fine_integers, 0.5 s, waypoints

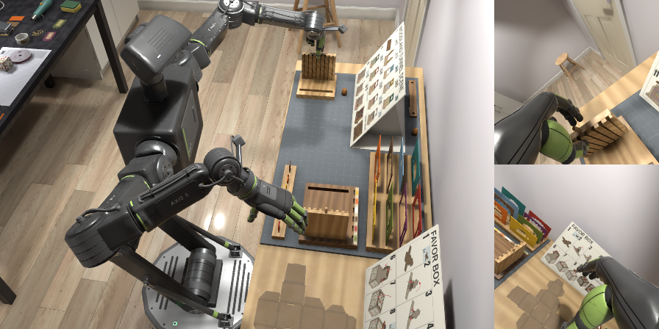R 374 -342 384, 0 0 -100, 100 0 0, 96, tips 15 -12 123, 21 106 124, 4 106 125, -13 107 122, -28 104 102. L 466 632 157, -1 1 -100, -9 -100 -1, 30, tips 15 -24 125, 23 -70 126, 7 -70 126, -10 -40 66, -21 -39 59. Base. Camera 448 -1024 1332, -13 66 -74, 99 11 -7
37365,-34181,38351,-22201,-22209,24,9600,1494,-1203,12307,2112,10564,12424,395,10632,12533,-1255,10668,12163,-2815,10435,10223,46622,63171,15656,-31289,1484,103,3040,1510,-2421,12458,2345,-6960,12563,662,-6961,12560,-980,-4045,6586,-2096,-3930,5925,0,0,0

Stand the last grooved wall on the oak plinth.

37342,-34252,38338,-22192,-22205,3,9600,1492,-1200,12307,2112,10562,12425,393,10631,12533,-1256,10666,12164,-2816,10434,10224,46594,63105,13821,-31291,1535,62,2831,1510,-2521,12458,2345,-6861,12563,662,-6861,12560,-983,-4047,6568,-2168,-3936,5943,3,8,1
